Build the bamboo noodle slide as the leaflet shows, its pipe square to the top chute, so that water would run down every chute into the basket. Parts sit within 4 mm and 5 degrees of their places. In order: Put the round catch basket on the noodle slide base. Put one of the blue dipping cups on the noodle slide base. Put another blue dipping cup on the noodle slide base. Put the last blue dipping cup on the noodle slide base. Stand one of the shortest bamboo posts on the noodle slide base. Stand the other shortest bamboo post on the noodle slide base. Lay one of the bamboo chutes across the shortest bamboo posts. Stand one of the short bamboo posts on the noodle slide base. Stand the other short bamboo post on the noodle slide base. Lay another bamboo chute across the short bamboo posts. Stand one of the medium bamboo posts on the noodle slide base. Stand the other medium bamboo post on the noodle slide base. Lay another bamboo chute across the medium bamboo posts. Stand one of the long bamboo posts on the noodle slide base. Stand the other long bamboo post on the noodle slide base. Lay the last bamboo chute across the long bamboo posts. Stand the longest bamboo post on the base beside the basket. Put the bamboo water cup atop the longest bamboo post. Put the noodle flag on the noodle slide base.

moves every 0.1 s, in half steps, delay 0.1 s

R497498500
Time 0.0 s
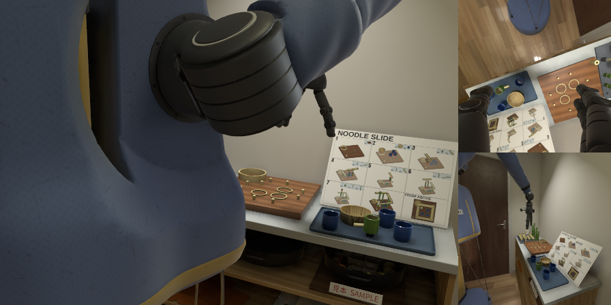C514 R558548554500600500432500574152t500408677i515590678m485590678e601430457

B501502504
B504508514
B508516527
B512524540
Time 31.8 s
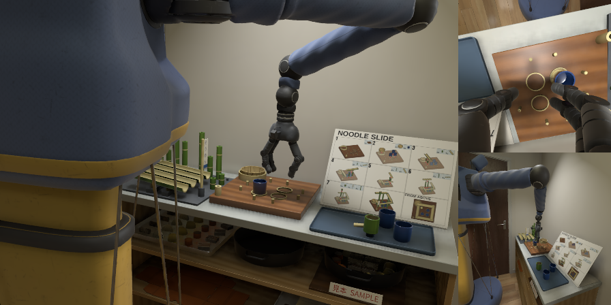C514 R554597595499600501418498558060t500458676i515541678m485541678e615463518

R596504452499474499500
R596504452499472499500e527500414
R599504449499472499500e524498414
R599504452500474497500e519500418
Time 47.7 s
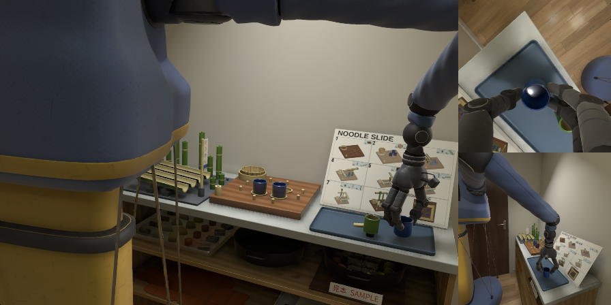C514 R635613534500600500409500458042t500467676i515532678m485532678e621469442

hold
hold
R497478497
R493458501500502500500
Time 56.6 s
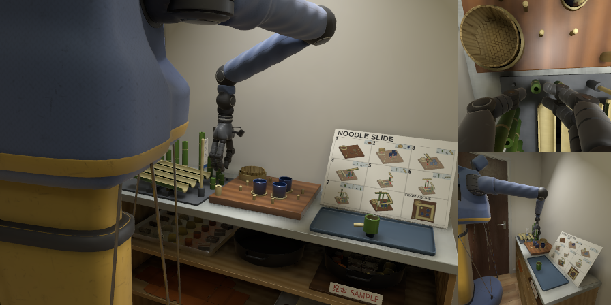C514 R495608647498600497451496413030t500473676i515525678m485526678e566472582

R499498499
hold
hold
hold
R496496499
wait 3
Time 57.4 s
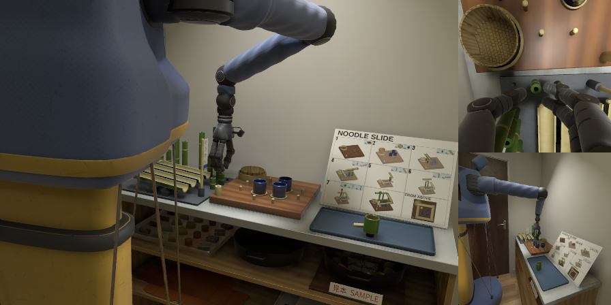C514 R495608647498600497451496413030t500473676i515525678m485526678e566472582

R497504497
R494512497
R494520497
R496524499
R499526499
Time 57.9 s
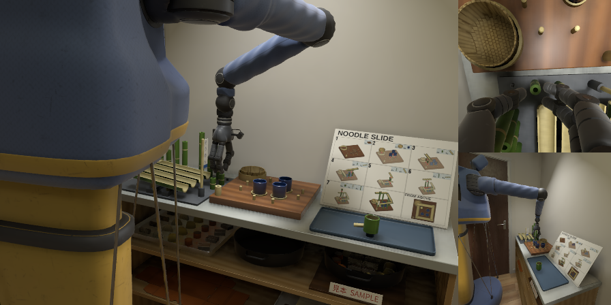C514 R495612646498600497451496413030t500473676i515525678m485526678e565475582

R499524499500500500500
R499520499
R499516499
R499508499
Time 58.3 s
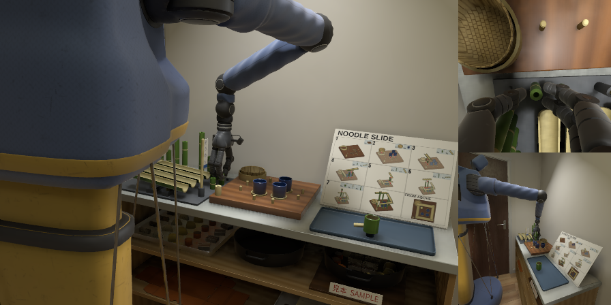C514 R495617647498600496451496413030t500473676i515525678m485526678e564478583

hold
hold
Rt500505500i500492500m500494499
Ri500491500
Rt500505500i500495500m500494500
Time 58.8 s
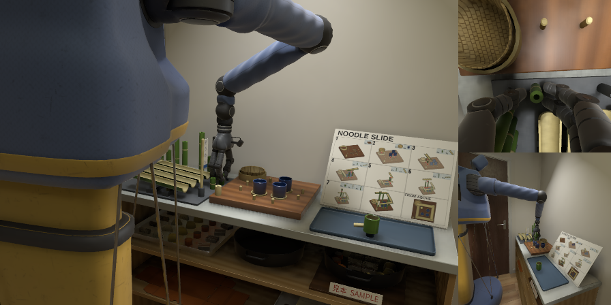C514 R495618647498600497451496413025t500475676i515522678m485523678e564479583

Rt500505500i500496500m500496500
Rt500505500m500496500
Rt500504499i500496499m500497499
Rt500512495i500490496m500491496
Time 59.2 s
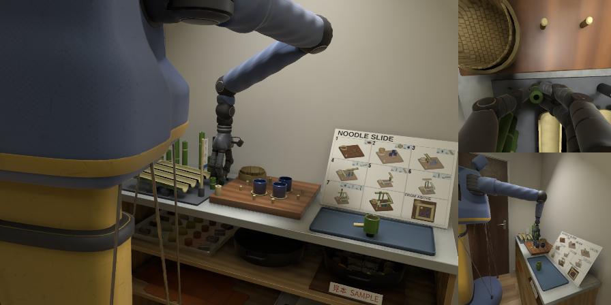C514 R495618647498600497451496413014t500481677i515517678m485518678e564479583

Rt500518492i500485494m500486495
R497492497t500514493i500487495m500489496
R497484497t500513495
R499478499t500512495i500488496m500491497
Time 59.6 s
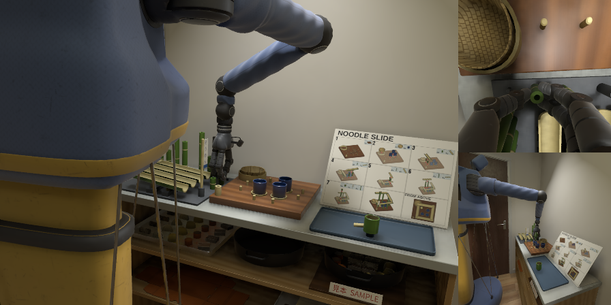C514 R495618646498600497451496413010t500483675i515516677m485515677e564478582

R499474499
R499472499t500511495i500489496m500492497
R499474499e497484506
R497482500t500510496i500490496e496488504
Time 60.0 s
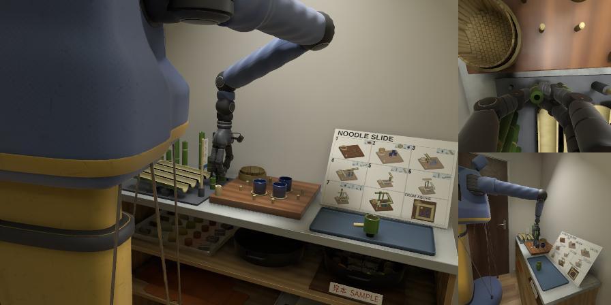C514 R495613646498600497451496413010t500483675i515516677m485515677e565475582

R496490499m500493497
hold
Rm500493498
hold
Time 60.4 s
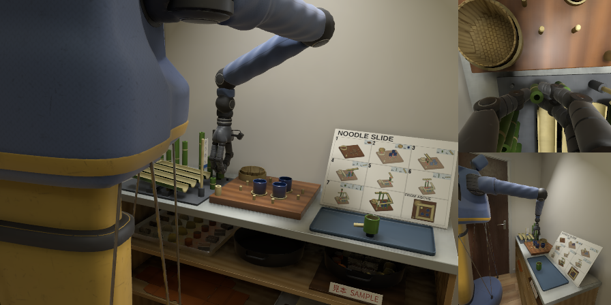C514 R495611646498600497451496413010t500483675i515515677m485515677e565474582

R499488496t500516493i500485494m500488496
R501476490500496500500t500520491i500483493m500485494
R510466476499488499500t500521491i500482493m500485494
R518466453497478500500
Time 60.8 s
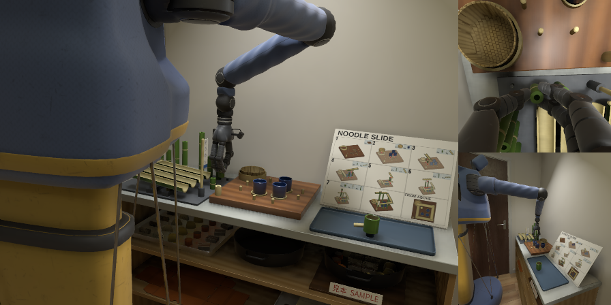C514 R495608645498600497453496412009t500483675i515515677m485515677e567471581

R527472433497470500500
R535478425497466500500t500520491
R534482423496466499500
R532482422497464497500t500518492i500483493m500486495e539476466
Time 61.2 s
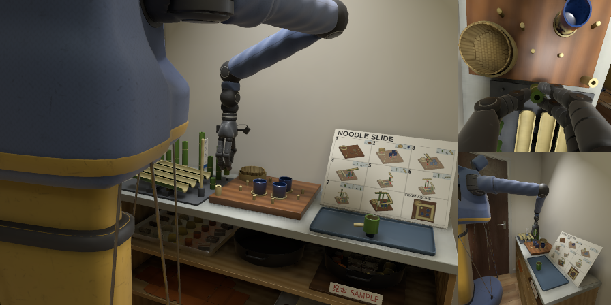C514 R502603631499600495474495404009t500484675i515515678m485515677e577466573

R531482426497466497500e535474467
R529486431496468499500e537480466
R522496449497476500500e525490474
R511516472497488500500e510508490
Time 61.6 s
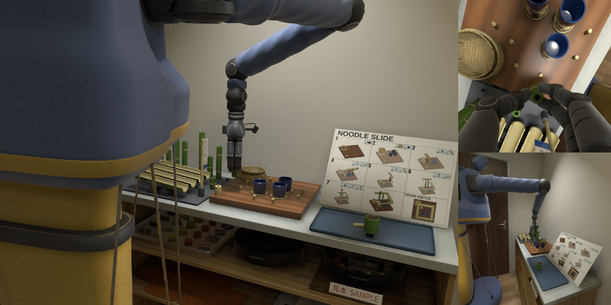C514 R509600616502600494498494400009t500483675i515515678m485515677e584461566

R501520490e500518500
R497516497499500499500t500517493i500484494m500487495
R496508499
R497506497
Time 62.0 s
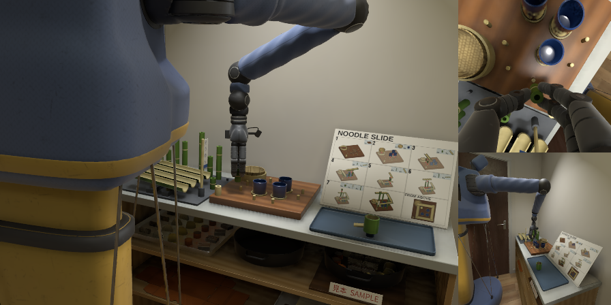C514 R510605614502600493501493400009t500483676i515515678m485515677e584463567

Rm500488495
R499498499t500516493i500485494
hold
hold
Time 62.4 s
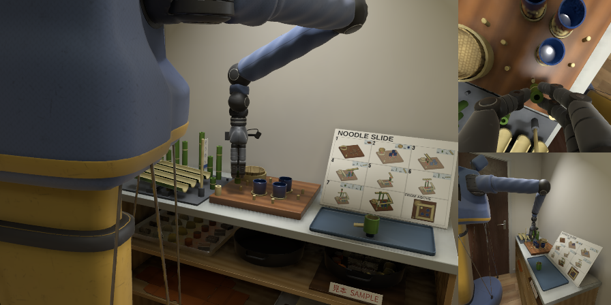C514 R510605614502600493501493400009t500483676i515515678m485515677e584464566

R503500500
R510502501
R513504501
R510502501
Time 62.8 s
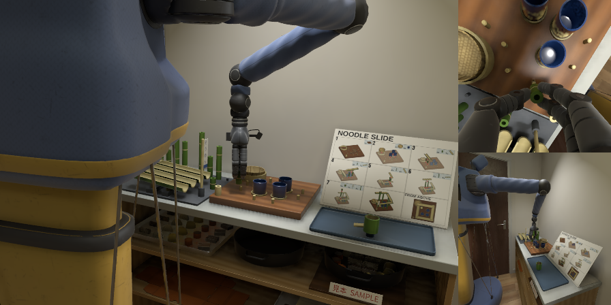C514 R512606615502600493501493400009t500483676i515515678m485515677e585464566

R507502501
hold
R500502500
R499504499
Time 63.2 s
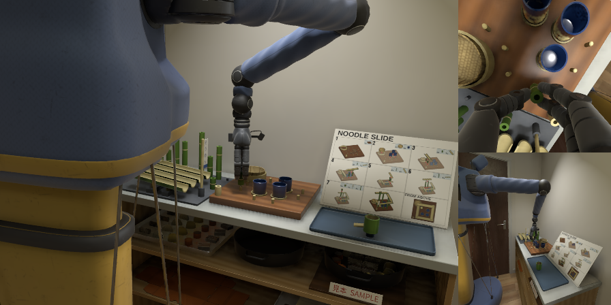C514 R513607615502600493501493400009t500483676i515515678m485515677e585464565

R499506499m500489496
R497508497
R497512497
R497516497
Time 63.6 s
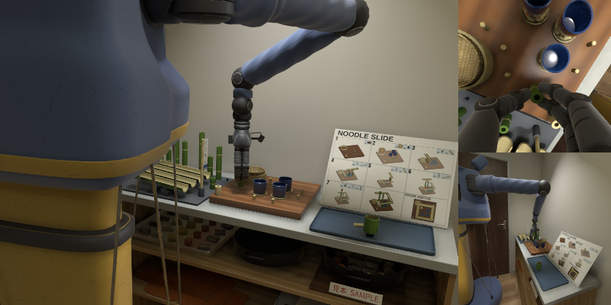C514 R513610615502600493501493400009t500483676i515515678m485515677e585466566

R499516499
R497514500
R497508500t500515494
hold
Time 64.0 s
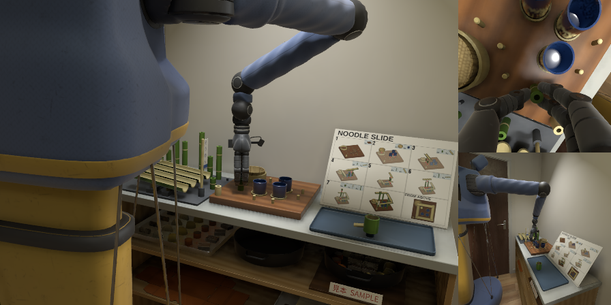C514 R513613615502600493501493400009t500483676i515515678m485515677e584468566

hold
Rt500511496i500489496m500492497
Rt500504499i500496499m500497499
Rt500499500i500501500m500501500
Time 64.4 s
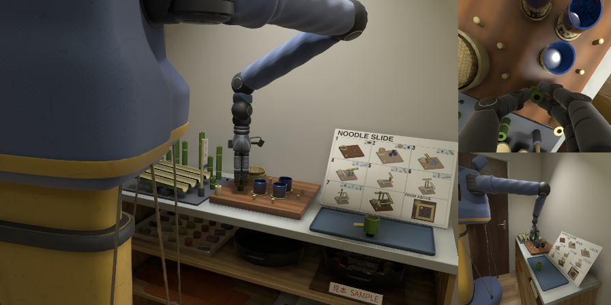C514 R513613615502600493501493400010t500482676i515515678m485515677e584468566

Rt500498500i500502500m500502500
Rt500497500i500503500m500503500
Rt500496500i500504500m500504500
Rt500494500i500508500m500508500
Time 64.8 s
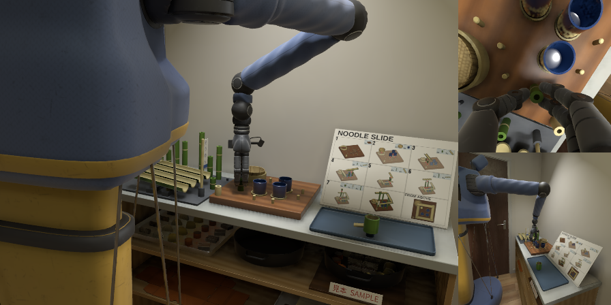C514 R513613615502600493501493400017t500479676i515519678m485518678e584469566

Ri500506500m500506500
hold
hold
R499494499t500499500i500501500m500502500
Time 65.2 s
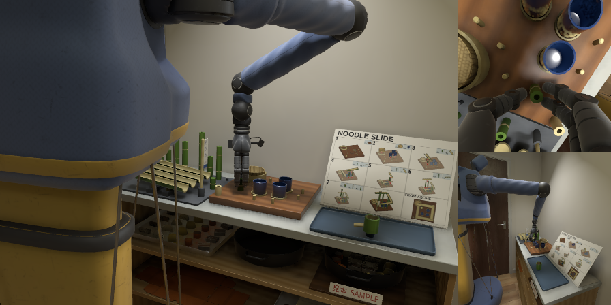C514 R513613615502600493501493400027t500474676i515525678m485524678e584469566

R499482499t500499500
R494466500
R482446510501494501500
R468432519501488501500
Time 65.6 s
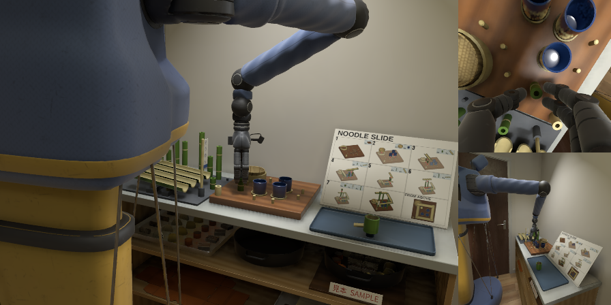C514 R512607616502600494503493400029t500473676i515525678m485526678e585465566

R451422527500484500500e473450527
R442422533500484500500e463446534
R441422534500482500500
R441422534501482501500
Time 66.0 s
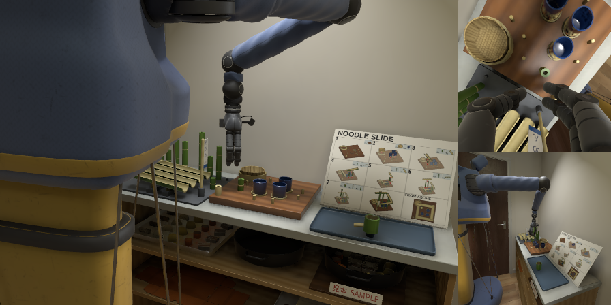C514 R501591623502600494515494401029t500473676i515525678m485526678e578454572

R441420534501482501500
R442424533501482501500
R445430533501482501500
R452442528501486501500e465466521
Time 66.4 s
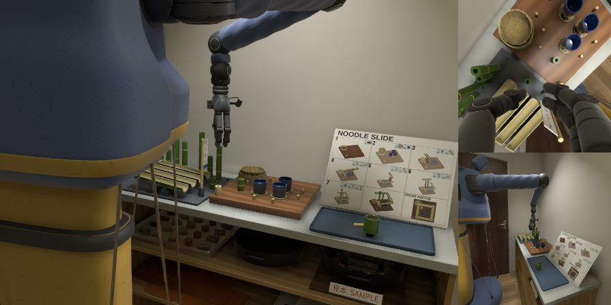C514 R489575630501600496528496404029t500473676i515525678m485526678e570445577

R469476517500492500500
R486508503500496500500
R497518497
R500510497
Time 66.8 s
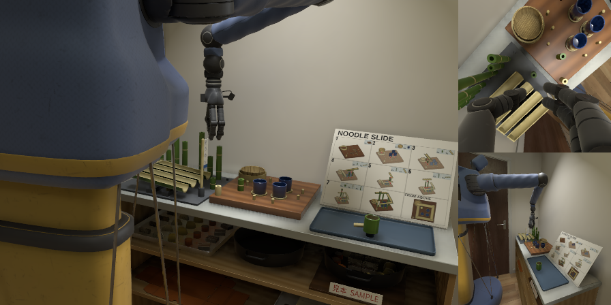C514 R486574633502600496532496405029t500473676i515525678m485526678e566444580

R499506499
R496504499
hold
hold
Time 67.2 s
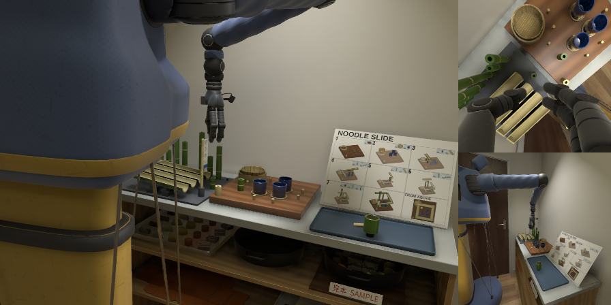C514 R485575633501600496532496405029t500473676i515525678m485526678e566445580

hold
hold
R500510497
R500524497
R499532499
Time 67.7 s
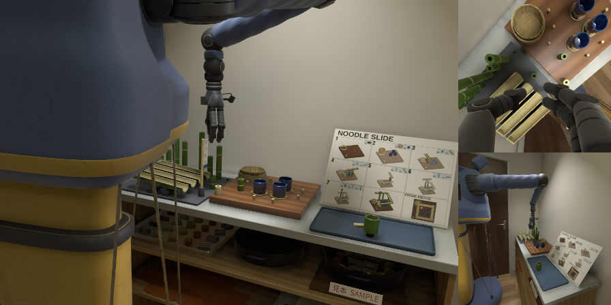C514 R486577632501600496532496405029t500473676i515525678m485526678e566447580

R497532500
R497534497
R497534497
R499534499
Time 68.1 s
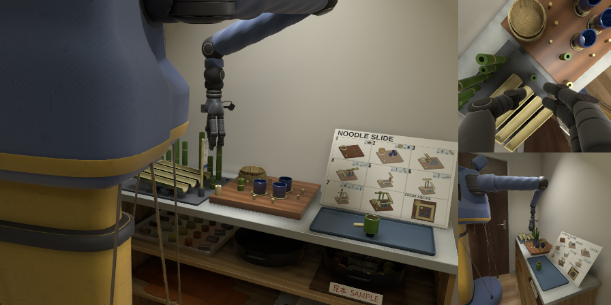C514 R486585632501600496532496405029t500473676i515525678m485526678e565452582

R499534499e494522506
R497534497
R497534497
R497534497
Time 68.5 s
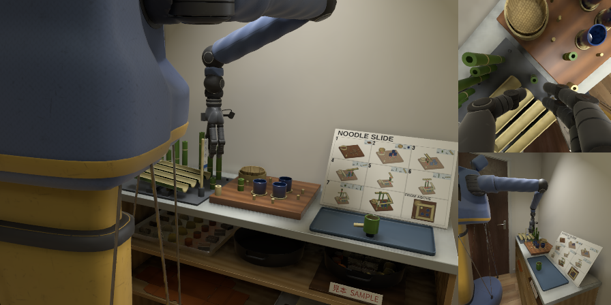C514 R486593632501600496532496405029t500473676i515525678m485526678e564456583

R499534499
R497534500
R497534500
R497534497
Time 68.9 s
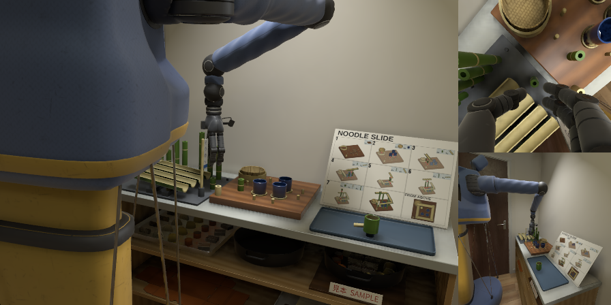C514 R486601633501600496532496405029t500473676i515525678m485526678e563462584

R499534496
R499534499
R499534499e492522506
R499534499
